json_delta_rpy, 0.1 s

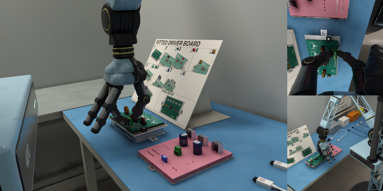R 404 348 849, 0 1 -100, -99 -14 0, 8, tips 0 -17 176, 30 113 167, 0 15 178, -30 116 165. Camera 210 -304 1098, 34 90 -27, 93 -37 -7

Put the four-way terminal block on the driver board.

{"arm": {"position": {"x": 0.2, "y": 0.2, "z": -1.1}, "rotation": {"roll": 0.0, "pitch": -0.2, "yaw": 0.0}, "grip": 0.00}}
